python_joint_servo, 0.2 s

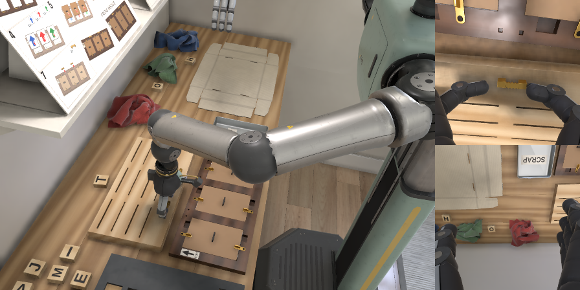R joints 142 36 -134 100 -75 38 52, 530 -280 408, 0 0 -100, 0 100 0, 126, tips 0 -75 145, 23 74 147, 0 74 147, -23 74 147. L joints 77 28 -99 69 -70 -4 38, 596 207 40, -1 -3 -100, 4 100 -3, 42, tips 0 31 129, 23 -98 133, 0 -29 130, -23 -101 131. Torso joints 789. Base. Camera 414 912 963, 6 -73 -68, -99 -15 8
right.servo_j([2.483, 0.631, -2.345, 1.744, -1.311, 0.657, 0.916])
right.gripper.move(0.126)
right.move_thumb(0.000, -0.075, 0.145)
right.move_index(0.023, 0.074, 0.147)
right.move_middle(0.000, 0.074, 0.147)
right.move_ring(-0.023, 0.074, 0.147)
left.servo_j([1.339, 0.497, -1.730, 1.201, -1.230, -0.072, 0.661])
left.gripper.move(0.042)
left.move_thumb(0.000, 0.031, 0.129)
left.move_index(0.023, -0.098, 0.133)
left.move_middle(0.000, -0.029, 0.130)
left.move_ring(-0.023, -0.101, 0.131)
torso.move(0.789)
base.move(0.000, 0.000, 0.000)

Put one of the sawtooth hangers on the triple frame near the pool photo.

left.servo_j([1.338, 0.497, -1.733, 1.202, -1.227, -0.076, 0.657])
left.gripper.move(0.043)
left.move_index(0.023, -0.103, 0.129)
left.move_middle(0.000, -0.029, 0.131)
left.move_ring(-0.023, -0.103, 0.128)
